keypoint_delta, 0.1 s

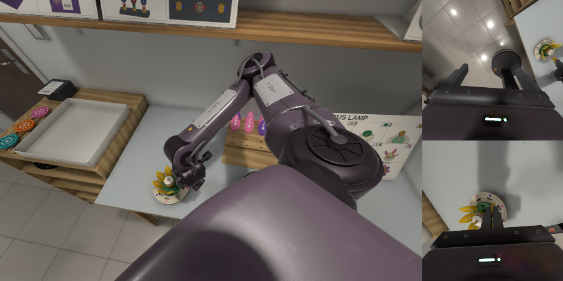R -97 611 264, -20 93 32, 77 35 -53, 3. L -461 295 -8, 0 100 0, 71 0 71, 110. Base. Head -45 54. Camera 716, 0 81 59, 100 0 0

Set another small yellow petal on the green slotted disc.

R473504480504502498498499504 L499500499501500500501500500 B500500500 E500500
